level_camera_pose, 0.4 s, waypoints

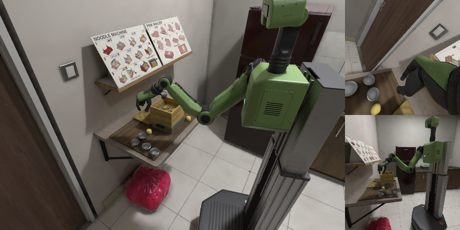R -177 603 929, -17 97 14, -98 -17 -7, 9, tips 15 30 124, 15 64 126, 6 43 74, -10 40 66. Base. Camera 828, 0 57 82, 100 1 0
R456651482483597514402483493009t500500500i500500500m500500500r500500500 B500500500

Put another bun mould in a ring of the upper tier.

R446664478492598516402495483000t501508498i501490497m500500498r500500498
